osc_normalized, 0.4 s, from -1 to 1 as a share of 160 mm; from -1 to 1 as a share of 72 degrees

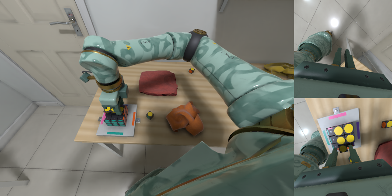R 441 -49 118, 0 1 -100, 85 -52 0, 36. L 373 312 183, -1 0 -100, 100 -8 -1, 12. Base. Head -30 52. Camera 203 -37 450, 53 -31 -79, -50 -87 0

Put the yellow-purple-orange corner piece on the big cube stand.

[0.001, 0.000, 0.205, 0.000, 0.000, 0.000, 0.35, 0.000, 0.000, 0.000, 0.000, 0.000, 0.000, 0.78, 0.000, 0.000, 0.000, 0.000, 0.000]
